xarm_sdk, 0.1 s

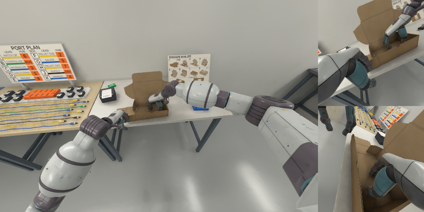R 745 -46 873, 0 0 -100, 49 87 0, 44, tips 22 26 152, 29 89 154, 6 92 154. L 600 153 912, 14 -22 -97, -99 2 -15, 34, tips 21 -31 153, 30 -85 155, 6 -85 155. Base. Head -7 45. Camera 173 -10 1482, 70 -9 -71, -12 -99 0
right.set_servo_cartesian([745.1, -46.5, 872.6, 179.7, 0.0, 150.3])
right.set_gripper_position(316)
right.move_thumb(22.0, 25.9, 152.4)
right.move_index(29.5, 88.8, 154.0)
right.move_middle(5.7, 92.2, 153.8)
left.set_servo_cartesian([600.1, 153.3, 912.5, -171.4, -12.2, -93.0])
left.set_gripper_position(245)
left.move_thumb(20.9, -30.7, 153.3)
left.move_index(29.7, -85.4, 155.0)
left.move_middle(5.8, -85.5, 154.6)
base.move(0.0, 0.0, 0.0)
head.move(-6.9, 45.0)

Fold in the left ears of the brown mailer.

right.set_servo_cartesian([744.9, -47.8, 862.5, 179.7, 0.1, 150.3])
right.set_gripper_position(341)
right.move_thumb(21.1, 24.4, 153.5)
right.move_index(29.4, 91.1, 154.1)
right.move_middle(5.7, 92.4, 153.9)
left.set_servo_cartesian([630.0, 159.7, 895.5, -171.6, -12.2, -93.0])
left.set_gripper_position(278)
left.move_thumb(20.9, -27.7, 153.3)
left.move_index(29.6, -87.4, 155.0)
left.move_middle(5.8, -88.5, 154.6)
base.move(0.0, -0.1, 0.0)
